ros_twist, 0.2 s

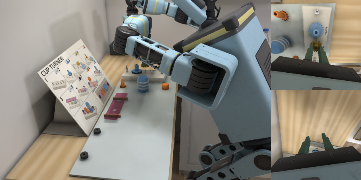R 656 -241 1039, 0 1 -100, -65 -76 -1, 40. L 486 -79 952, 0 0 -100, 13 -99 0, 18. Base. Camera -179 1049 1452, 49 -75 -45, -85 -53 -5

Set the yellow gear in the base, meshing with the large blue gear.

right_twist: {linear: {x: 0.000, y: 0.000, z: 0.000}, angular: {x: 0.00, y: 0.00, z: 0.00}}
right_gripper: {position: 0.040}
left_twist: {linear: {x: -0.003, y: 0.007, z: -0.034}, angular: {x: 0.01, y: -0.02, z: -0.02}}
left_gripper: {position: 0.009}
cmd_vel: {linear: {x: 0.000, y: 0.000}, angular: {z: 0.00}}
